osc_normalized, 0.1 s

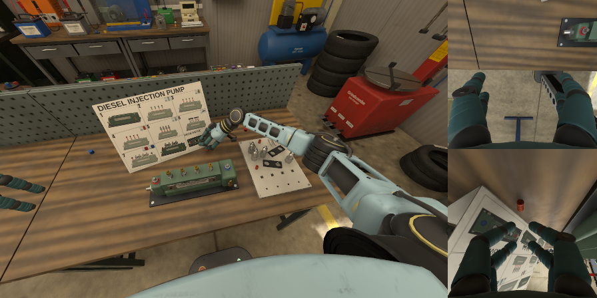R 592 -29 66, 17 66 -73, -97 26 0, 19, tips 18 -18 131, 19 18 131, -19 17 131, -19 -17 131. L 316 398 306, 0 0 -100, 0 -100 0, 112, tips 19 66 131, 19 -66 131, -19 -66 131, -19 66 131. Base. Head -13 52. Camera 127 -15 596, 60 -14 -78, -22 -98 0

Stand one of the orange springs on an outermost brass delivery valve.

[-0.002, -0.001, -0.005, 0.000, 0.000, 0.000, 0.66, 0.000, 0.000, 0.000, 0.000, 0.000, 0.000, 0.000, 0.000, 0.000, 0.000, 0.000, 0.000, 0.000, 0.000, 0.000, 0.000, 0.000, 0.000, -1.00, 0.000, 0.000, 0.000, 0.000, 0.000, 0.000, 0.000, 0.000, 0.000, 0.000, 0.000, 0.000, 0.000, 0.000, 0.000, 0.000, 0.000]
